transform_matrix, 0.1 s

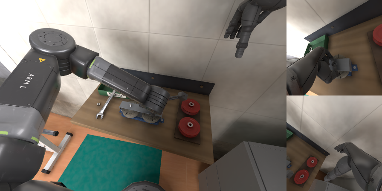R 472 -160 1264, 0 0 -100, 100 0 0, 96, tips 15 -12 123, 21 106 124, 4 106 125, -13 107 122, -28 104 102. L 425 57 940, -1 -1 -100, -90 -44 1, 4, tips 17 -33 106, 18 -59 108, 6 -45 63, -10 -43 55, -22 -42 50. Base. Head 14 46. Camera 79 -2 1420, 66 18 -73, 24 -97 -2
right matrix: 0.000 1.000 0.002 0.472 1.000 0.000 0.001 -0.160 0.001 0.002 -1.000 1.264; gripper: 0.096; thumb: 0.015 -0.012 0.123; index: 0.021 0.106 0.124; middle: 0.004 0.106 0.125; ring: -0.013 0.107 0.122; little: -0.028 0.104 0.102
left matrix: 0.435 -0.900 -0.007 0.425 -0.900 -0.435 -0.011 0.057 0.007 0.012 -1.000 0.940; gripper: 0.004; thumb: 0.017 -0.033 0.106; index: 0.018 -0.059 0.108; middle: 0.006 -0.045 0.063; ring: -0.010 -0.043 0.055; little: -0.022 -0.042 0.050
base: 0.000 0.000 0.000
head: 0.245 0.801

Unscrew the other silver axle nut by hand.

right matrix: 0.000 1.000 0.002 0.473 1.000 0.000 0.000 -0.160 0.000 0.002 -1.000 1.264
left matrix: 0.851 -0.526 -0.006 0.423 -0.526 -0.851 -0.005 0.055 -0.002 0.007 -1.000 0.941; gripper: 0.000; thumb: 0.018 -0.037 0.104; index: 0.019 -0.054 0.105; little: -0.021 -0.042 0.050
